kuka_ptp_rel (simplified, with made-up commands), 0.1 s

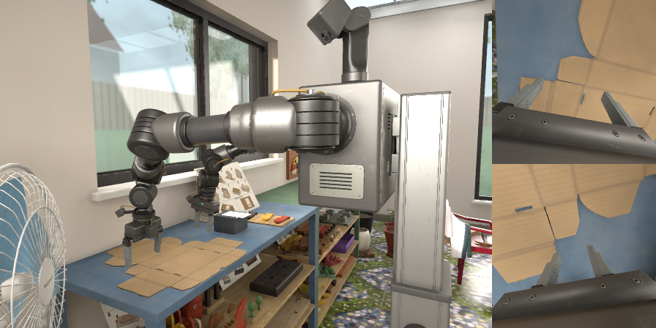R joints 88 6 -123 50 -55 11 -130, 693 -171 56, 18 0 -98, 98 2 18, 50. L joints 90 12 -123 62 -52 10 -33, 661 171 56, 14 -7 -99, 1 -100 7, 110. Torso joints 775. Base. Camera -152 871 447, 52 -85 -10, -86 -52 -1

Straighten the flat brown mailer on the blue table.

R: PTP_REL {A1 -1.89, A2 -1.51, A3 -1.08, A4 -4.03, A5 0.98, A6 1.31, A7 -0.68}
L: PTP_REL {A1 -1.77, A2 -1.43, A3 -0.85, A4 -3.85, A5 1.06, A6 1.25, A7 -1.74}
